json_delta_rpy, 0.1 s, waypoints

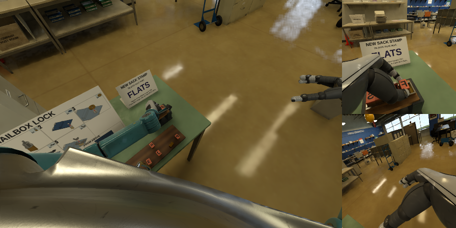R 492 -293 398, 33 79 -52, 91 -40 -4, 96, tips 15 -12 123, 21 106 124, 4 106 125. L 487 187 110, 53 -33 -78, -53 -85 -1, 11, tips 15 -29 124, 15 -65 125, 6 -45 63. Base. Head 16 57. Camera 86 19 727, 52 15 -84, 27 -96 0

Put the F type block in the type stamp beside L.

{"right": {"position": {"x": 0.0, "y": -0.2, "z": 0.0}}, "left": {"position": {"x": -0.3, "y": 0.1, "z": -3.0}, "grip": 0.00, "thumb": {"thumb_x": 0.9, "thumb_y": -12.4, "thumb_z": -3.1}, "index": {"index_x": 1.3, "index_y": 12.0, "index_z": -2.9}, "middle": {"middle_x": 0.0, "middle_y": 0.0, "middle_z": -0.1}}, "base": {"forward": -0.2, "left": -0.4, "turn_left": 0.0}, "head": {"pan": 0.5, "tilt": -1.0}}
